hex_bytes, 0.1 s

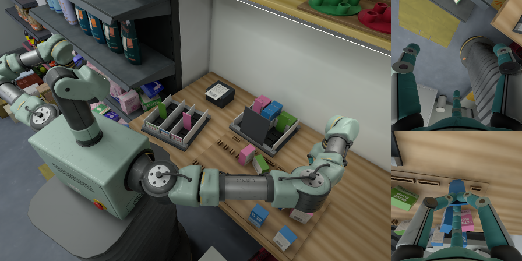R 461 811 510, 0 100 0, 39 0 -92, 3, tips 0 -8 147, 8 3 146, -10 7 147. L -504 724 831, 0 100 0, 97 0 22, 142, tips 0 82 147, 71 -41 147, -71 -41 147. Base. Camera 929, 0 75 66, 100 -1 0

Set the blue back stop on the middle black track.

7F98027C9800800800FFF80080080080A8198077F480080A800800800800800800000800800800800800800800800800800800800
